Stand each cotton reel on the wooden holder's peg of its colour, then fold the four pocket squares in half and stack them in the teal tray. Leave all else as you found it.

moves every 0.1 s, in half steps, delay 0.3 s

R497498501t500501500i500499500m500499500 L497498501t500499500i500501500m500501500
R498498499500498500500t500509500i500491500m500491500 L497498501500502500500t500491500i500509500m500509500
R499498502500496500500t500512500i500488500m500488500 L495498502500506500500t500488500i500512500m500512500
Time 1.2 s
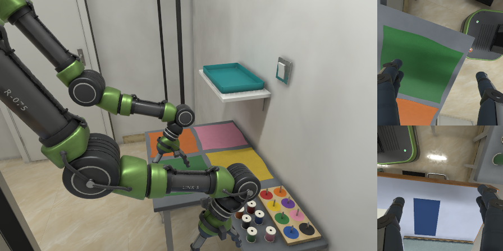C530 R514663360500600500591500542126t500425646i512574647m488574647e450577350 L476662451500600500409500458126t500575645i512426647m488426647e413573448

R499496502500488500500t500511500i500489500m500489500 L494498504500514500500t500489500i500511500m500511500
R501496503500482500500t500510499i500490499m500490499 L491498505500524500500t500489500i500511500m500511500
R501494503500474500500t500511500i500489500m500489500 L488498508500532500500t500489500i500511500m500511500
R503494503500468500500t500511500i500489500m500489500 L485498509500540500500t500489500i500511500m500511500
R502494505500464500500t500512500i500488500m500488500 L485496511500546500500t500489500i500511500m500511500
R502494505500462500500t500511500i500489500m500489500 L483496510500548500500t500489500i500511500m500511500
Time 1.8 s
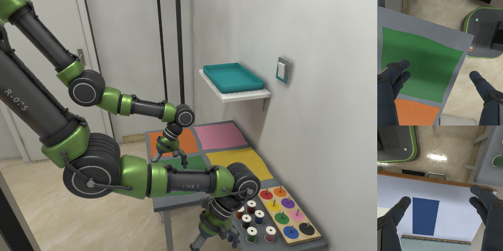C530 R514662361500600500590500545107t500437646i512561647m488561647e450577350 L476662452500600500407500462107t500563646i512438647m488438647e413573448

R502494505500460500500t500511500i500489500m500489500 L482496512500550500500t500489500i500511500m500511500
R504494506501460498500t500502500i500499500m500499500 L482498512500548500500t500489500i500511500m500511500
R504494506499460497500t500507499i500494499m500494499 L484498513500548500500t500489500i500512500m500512500
R503494503498462499500t500504500i500496500m500496500 L485498511500548500500t500497500i500502500m500502500
R503492503498462499500t500505500i500495500m500495500 L485498511500550500500t500489498i500509499m500509499
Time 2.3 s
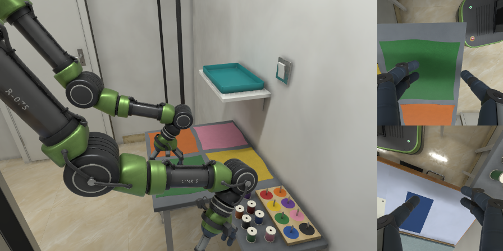C530 R515662361500600500578500563073t500454646i512544647m488544647e450577351 L474662453500600500401500489074t500546646i512455647m488455647e411574446

R502492505500460500500t500505500i500496500m500496500 L484496513500550500500t500498499i500502499m500502499
R504494506500460500500t500513498i500490499m500490499 L484496513500550500500t500489498i500509499m500509499
R504494506500460500500t500504500i500496500m500496500 L482496512503548499500t500500501i500500501m500500501
R505494504500462500500t500498500i500501500m500501500 L485496511503548499500t500494500i500505500m500505500
R504494506500462500500 L483498510503548499500t500504501i500498500m500498500
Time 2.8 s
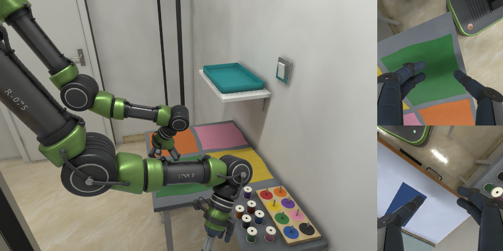C530 R516661362500600500556500583058t500462646i512537647m488537647e447578352 L471662456500600499403500526047t500532645i512468646m488468646e407576445

R502494505500462500500 L485498511500548500500i500499500m500499500
R504494506500460500500 L483498510500550500500
R505494504501460498500 L483498510500550500500
R505494504501460498500 L482498507500550500500
R503492503501460498500 L480498507500548500500
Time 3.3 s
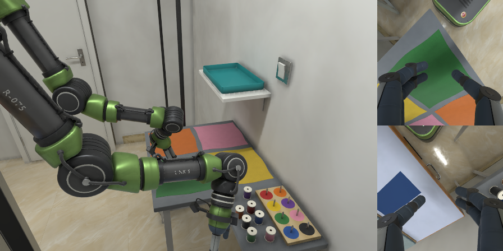C530 R517660364500600500532500595054t500464645i512535646m488535646e445578352 L468661458500600500417500555044t500531645i512470646m488470646e400579444

R502492505500462500500 L475496507500548500500
R502494505498462499500 L470496509501548498500
R504494506498462499500 L464496509501548498500
R504494506500460500500 L460498507501548498500
R504494506500460500500 L457498504500550500500
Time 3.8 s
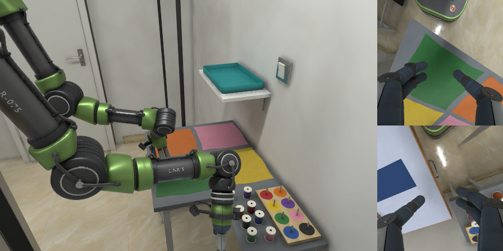C530 R518659364500600500506500600055t500464645i512536646m488536646e442580352 L465661460500600500440500580046t500532646i512469647m488469647e392581443

R505494504500460500500 L456498501500550500500
R505494504501462498500 L454498500500550500500
R505494504501462498500 L454498500500548500500
R502494505501462498500 L454498500501548498500
R502494505500460500500 L454496500501548498500
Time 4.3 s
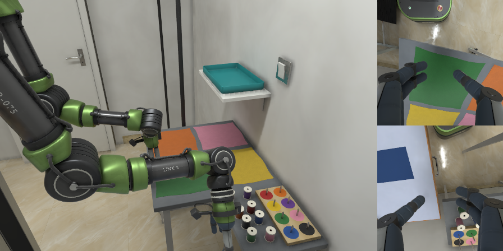C530 R519658365499600500482500598055t500464645i512536646m488536646e439581351 L458661461500600500466500594046t500532646i512469647m488469647e379584442

R504494506500460500500 L454496500501548498500
R504494506500460500500 L454496500500548500500
R505494504501462498500 L454498500500550500500
R505494504501462498500 L454498500500550500500
R505494504500462500500 L454498500501550498500
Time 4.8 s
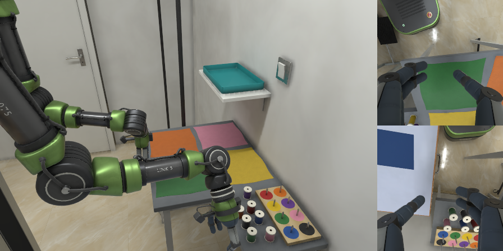C530 R521657367500600500454500589055t500464645i512536646m488536646e435582350 L449660461500600500502500600046t500532646i512469647m488469647e365584442

R504492506500460500500 L454498500501548498500
R502494505500460500500 L455498498500548500500
R503494503501460498500 L455498498500548500500
R505494504501462498500 L455498498500548500500
R505494504500464500500 L456498501501546498500
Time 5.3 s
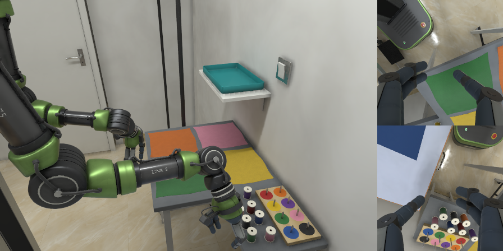C530 R522656368500600500433500574055t500464645i512536646m488536646e432582349 L440660461500600500534500594046t500532646i512469647m488469647e351582441

R505494504500466500500 L459498500501542498500
R503496503500472500500 L468498499501536498500
R501498503501480498500 L477498499500526500500
R500498500501488498500 L485498500500516500500
hold
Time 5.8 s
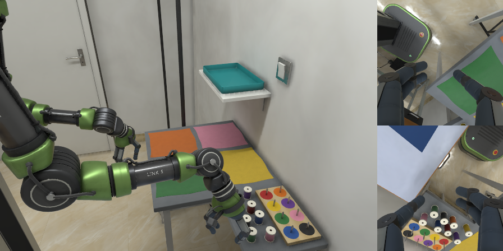C530 R523655369500600500417500556055t500464645i512536646m488536646e430583347 L433660461500600500560500580046t500532646i512469647m488469647e339579439

hold
R498498499500498500500
hold
hold
hold
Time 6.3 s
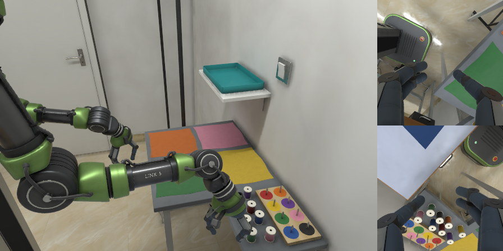C530 R524655369500600500411500546055t500464645i512536646m488536646e428583347 L429660461500600500571500570046t500532646i512469647m488469647e335578437

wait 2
R498498499 L496500498
hold
R496498498
L496498498
hold
R498498499
hold
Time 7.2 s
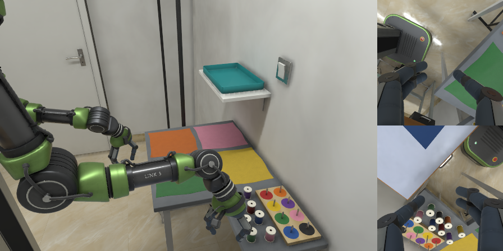C530 R523655369500600500411500546055t500464645i512536646m488536646e428583347 L429660461500600500571500570046t500532646i512469647m488469647e335578437

B501501500
B506506500
B516516500
B528527500
B537536501
B543542501
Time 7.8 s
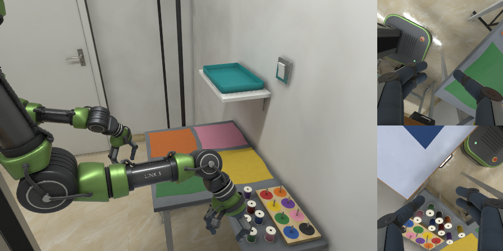C530 R523655369500600500411500546055t500464645i512536646m488536646e429583348 L429660461500600500571500570046t500532646i512469647m488469647e335577438

B545544501
B544543500
B539539500
B532532500
B523522501
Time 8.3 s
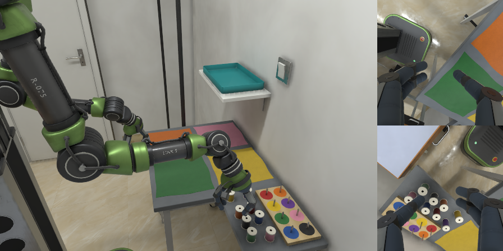C530 R533655395500600500411500545055t500464645i512536646m488536646e438583372 L438660486500600500571500571046t500532646i512469647m488469647e344577462

B512511501
hold
hold
hold
hold
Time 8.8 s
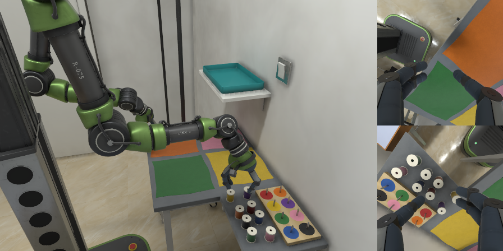C530 R540655415500600500411500545055t500464645i512536646m488536646e445583391 L445660506500600500571500571046t500532646i512469647m488469647e351577481

hold
hold
hold
hold
hold
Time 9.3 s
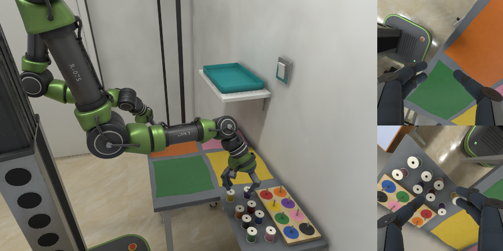C530 R540655413500600500411500545055t500464645i512536646m488536646e445583391 L445659504500600500571500571046t500532646i512469647m488469647e351577481

hold
hold
hold
hold
hold
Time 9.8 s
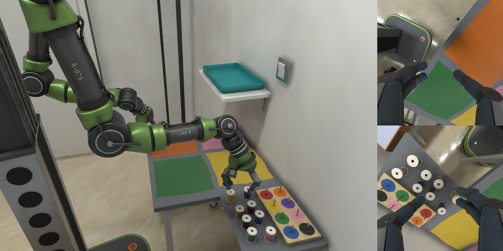C530 R540655413500600500411500545055t500464645i512536646m488536646e445583391 L445660505500600500571500571046t500532646i512469647m488469647e351577481

hold
Re498506499 L496498498e498506499
R496496498 Le496510500
Re496520498 Le494516500
Re496524498 Le494522500
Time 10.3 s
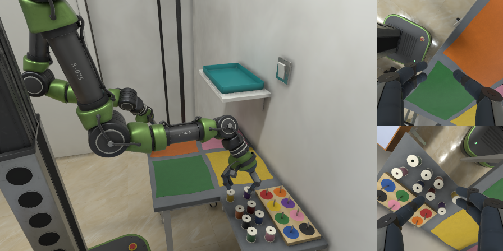C530 R540655414500600500411500545055t500464645i512536646m488536646e445583391 L445660505500600500571500571046t500532646i512469647m488469647e352577481

Re496528498 Le494526500
Re496534498 L498498499e492530499
Re496538498 Le492534499
Re496544498 L498496499e492538499
Re496548498 Le492542499
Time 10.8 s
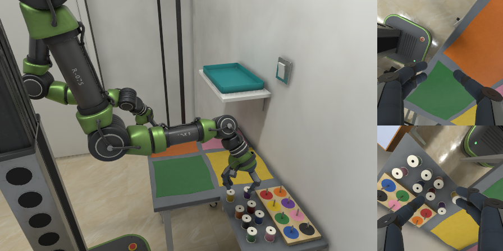C530 R540654413500600500411500545055t500464645i512536646m488536646e445586391 L445660505500600500571500571046t500532646i512469647m488469647e350580481

Re498550499 Le492546499
Re500554500 Le492550499
Re500556500 Le492552499
Re502558501 Le494554500
Re504558502 Le496556500
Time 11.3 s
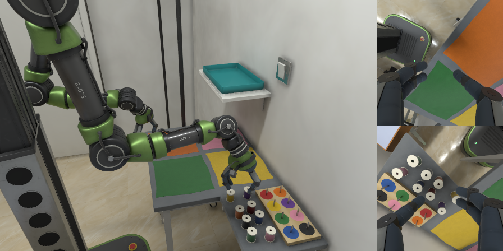C530 R540654413500600500411500545055t500464645i512536646m488536646e444595390 L445659505500600500571500571046t500532646i512469647m488469647e349588481

Re506558502 Le496556498
Re507558503 Le498558499
Re507558503 Le500558500
Re509558504 Le500558500
Re511556505 Le502560501
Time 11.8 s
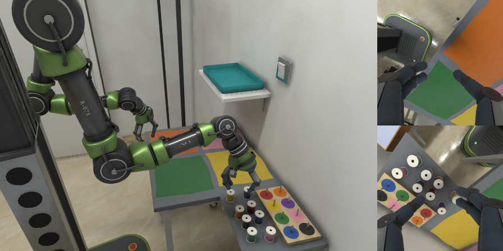C530 R540654413500600500411500545055t500464645i512536646m488536646e444606390 L445659505500600500571500571046t500532646i512469647m488469647e347598481

Re513556505 Le504560502
Re513556505 L498500499e506560500
Re515554506 Le508562501
Re515554506 Le510562502
Re517554507 Le512562503
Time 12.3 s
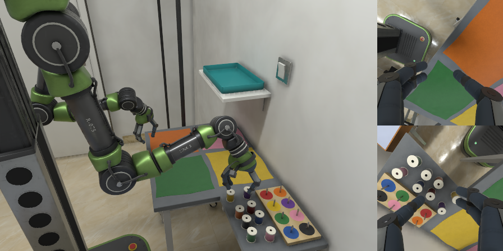C530 R540654413500600500411500545055t500464645i512536646m488536646e446617391 L445659505500600500571500571046t500532646i512469647m488469647e348610480

Re518554508 Le514562502
Re520554509 Le516564503
R498500499e518550508 L498500499e516560503
Re517542507 Le514552502
Re515532506 Le514542502
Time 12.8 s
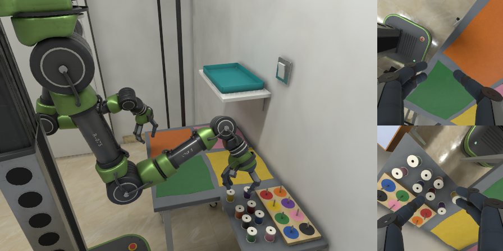C530 R540654413500600500411500545055t500464645i512536646m488536646e448628392 L445659505500600500571500571046t500532646i512469647m488469647e349622481

Re513526505 Le512534503
hold
Re507516503 L498502499e508520501
R498500499 Le506514500
hold
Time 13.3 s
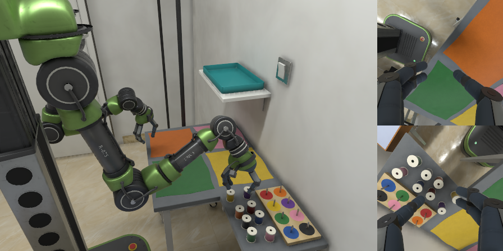C530 R540654413500600500411500545055t500464645i512536646m488536646e451636393 L445659505500600500571500571046t500532646i512469647m488469647e352631481

L498500499
hold
hold
R500506500t500505500i500495500m500495500
R500514500
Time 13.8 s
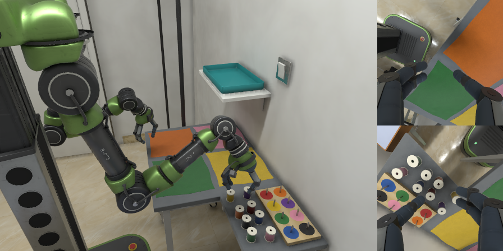C530 R540654413500600500411500545055t500464645i512536646m488536646e452638394 L445660505500600500571500571046t500532646i512469647m488469647e353634481

R502530501500498500500
R504544502
R506560502500496500500t500507499i500495499m500495499
R507570503500496500500t500502500i500499500m500499500
R509574504500496500500t500505499i500496499m500496499
R509574504501496498500t500497501i500501501m500501501
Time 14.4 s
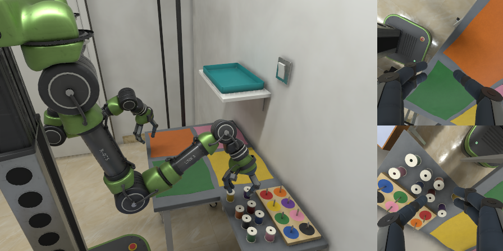C530 R541658414500600500411500545046t500468645i512531646m488531646e452638393 L445660505500600500571500571046t500532646i512469647m488469647e353634481

R506568502
R502558501
R500550500
R500544500
R500540500
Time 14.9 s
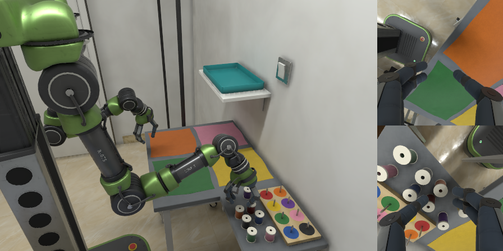C530 R542672414500600500409500543042t500471645i512529647m488529647e449639392 L445660505500600500571500571046t500532646i512469647m488469647e353634481

R498534499
R498526499
R498518499
hold
hold
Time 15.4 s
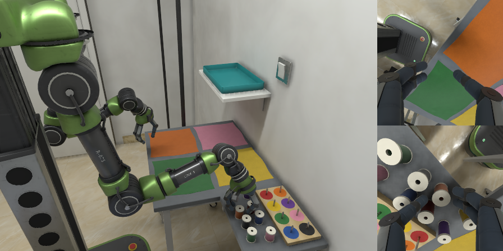C530 R543681415500600500409500542044t500469646i512530647m488530647e447639391 L445660505500600500571500571046t500532646i512469647m488469647e353634481

hold
R498500499
hold
hold
Rt500506500i500494500m500494500
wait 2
Rt500506500i500494500m500494500
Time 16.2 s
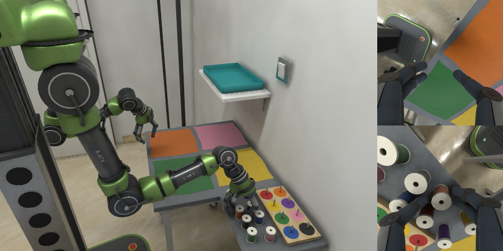C530 R543684415500600500409500542044t500469646i512530647m488530647e447639391 L445660505500600500571500571046t500532646i512469647m488469647e353634481

Rt500506500i500494500m500494500
Rt500506500i500494500m500494500
Rt500501500i500498500m500494500
Rt500503499i500497499m500498499
Rt500507497i500495498m500496498
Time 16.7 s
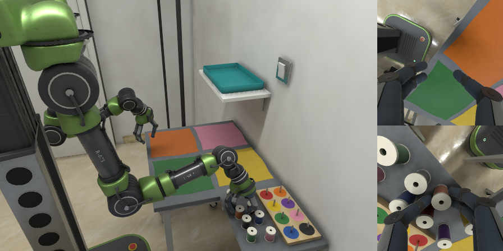C530 R543684415500600500409500542027t500478646i512522647m488522647e447639391 L445660505500600500571500571046t500532646i512469647m488469647e353634481

Rt500511496i500493497m500495497
Rm500494498
Rt500509497i500492498
Rm500493498
hold
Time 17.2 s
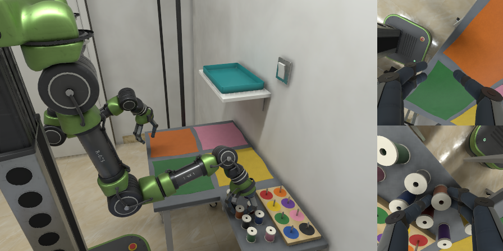C530 R543684415500600500409500542024t500479645i512521647m488520647e447639391 L445660505500600500571500571046t500532646i512469647m488469647e353634481

hold
R498492499
R498484499
R498466499
R498450499
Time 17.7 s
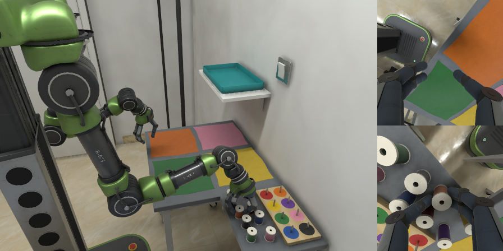C530 R543684415500600500409500542023t500480645i512521647m488520646e447639391 L445660505500600500571500571046t500532646i512469647m488469647e353634481

R498432499
R500422500
R507418503
R520420510499504502500
R542440524499512502500
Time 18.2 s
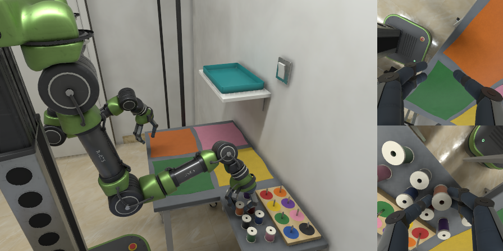C530 R543677414500600500409500542023t500480645i512521647m488520646e447639392 L445660505500600500571500571046t500532646i512469647m488469647e353634481

R568464539499520502500
R586484549500524500500
R597494554500528500500
R599496554500528500500
R599498554500528500500
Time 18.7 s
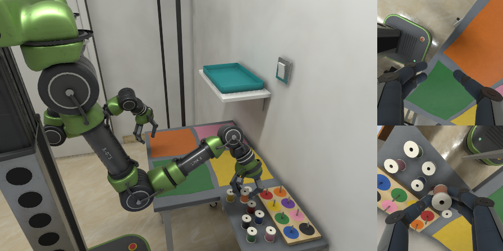C530 R548664417500600500411500546023t500480645i512521647m488520646e457636396 L445660505500600500571500571046t500532646i512469647m488469647e353634481

R598498556501528498500
R599498554499528497500
R600498555501528498500
R597498554501526498500
R584502548501524498500
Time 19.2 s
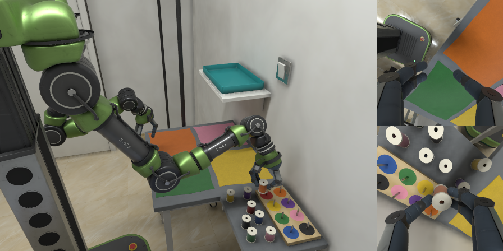C530 R565664427499600500420499561023t500480645i512521647m488520646e477627405 L445660505500600500571500571046t500532646i512469647m488469647e353634481

R564508538501518498500
R540512523501512498500
R520512510
R506508502
hold
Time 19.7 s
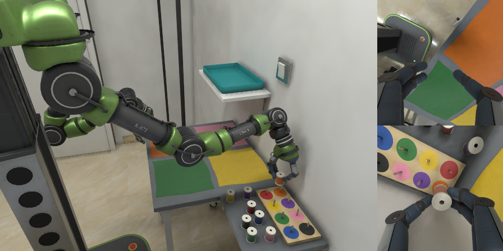C530 R584664438500600500433500574023t500480645i512521647m488520646e495609415 L445660505500600500571500571046t500532646i512469647m488469647e353634481

hold
hold
R496504498499500502500
R496506498
R498512499500500504500
R498516499
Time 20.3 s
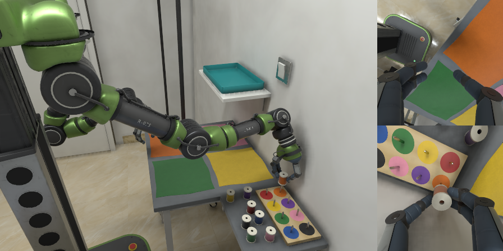C530 R588666440500600500435500576023t500480645i512521647m488520646e498605417 L445660505500600500571500571046t500532646i512469647m488469647e353634481

R498520499
R498522499
R498524499
R498524499
R496528498t500507498i500491497
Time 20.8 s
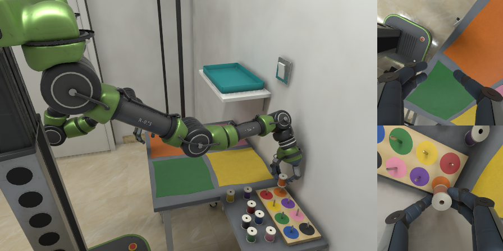C530 R588669440498600500435499576023t500480645i512521647m488520646e500604417 L445660505500600500571500571046t500532646i512469647m488469647e353634481

R498530499
R496530498
R498528499
R498522499
R498514499
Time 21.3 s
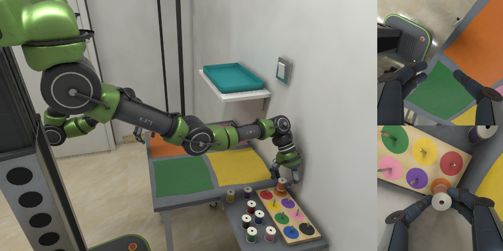C530 R588674440498600500436498576023t500480645i512521647m488520646e501603417 L445660505500600500571500571046t500532646i512469647m488469647e353634481

hold
hold
hold
Rt500506498i500494498m500496499
Rt500502500i500498500m500498500
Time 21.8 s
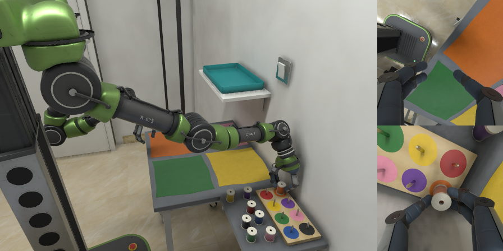C530 R588679440498600500436498576023t500480645i512520647m488520646e502601418 L445660505500600500571500571046t500532646i512469647m488469647e353634481

Rt500499500i500501500m500501500
Rt500498500i500502500m500502500
Rt500497500i500503500m500503500
Rt500496500i500504500m500504500
Rt500492500i500507500m500508500
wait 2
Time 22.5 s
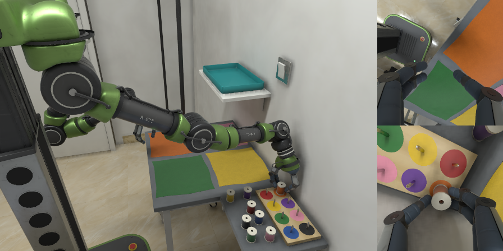C530 R588679440498600500435498576029t500477645i512523647m488522647e502601418 L445660505500600500571500571046t500532646i512469647m488469647e353634481

hold
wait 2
R498494499
R498486499
R498472499
R494458500
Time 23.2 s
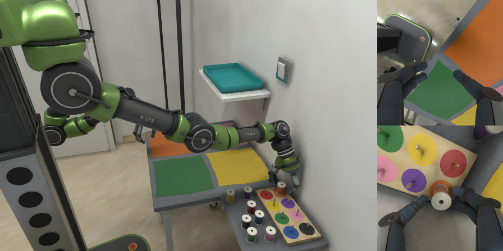C530 R588679440498600500435498576043t500469645i512530647m488530647e502601418 L445660505500600500571500571046t500532646i512469647m488469647e353634481

R486446498
R470442498500498500500
R441458497500496500500
R410476497501494498500
R387494496499494497500
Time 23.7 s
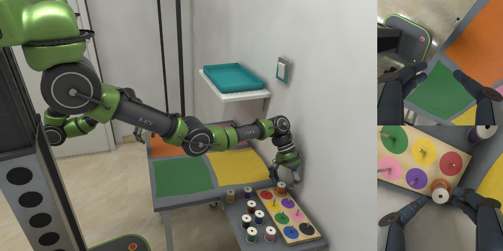C530 R588673440498600501435498576043t500469645i512530647m488530647e500603417 L445660505500600500571500571046t500532646i512469647m488469647e353634481

R379502495499494497500
R374506495498492499500
R381512493500492500500
R406528495500494500500
R436544497
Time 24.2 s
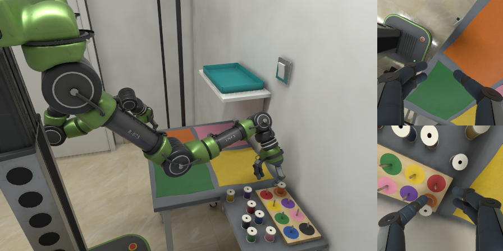C530 R570669439500600500433500574043t500469645i512530647m488530647e484620413 L445660505500600500571500571046t500532646i512469647m488469647e353634481

R466554499
R483556499
R494550498
R496542498
R498530499
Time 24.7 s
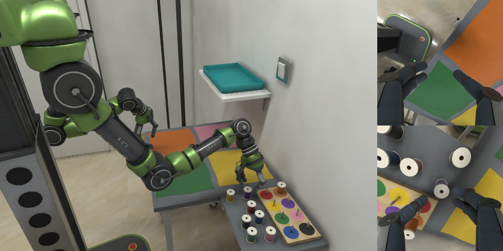C530 R555676439500600500430500572043t500469645i512530647m488530647e469630408 L445660505500600500571500571046t500532646i512469647m488469647e353634481

R498520499
hold
hold
hold
hold
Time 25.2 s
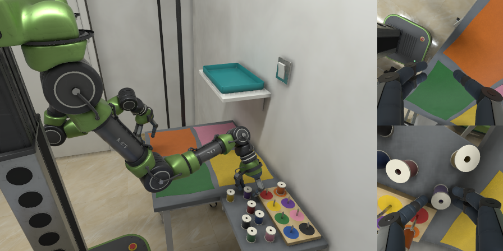C530 R555683439500600500430500572043t500469645i512530647m488530647e468630407 L445660505500600500571500571046t500532646i512469647m488469647e353634481

Rt500505500i500494500m500495500
hold
Rt500505500m500495500
Rt500505500i500494500m500495500
Rt500505500i500494500m500495500
Rt500505500i500494500m500495500
Rt500505500i500494500m500495500
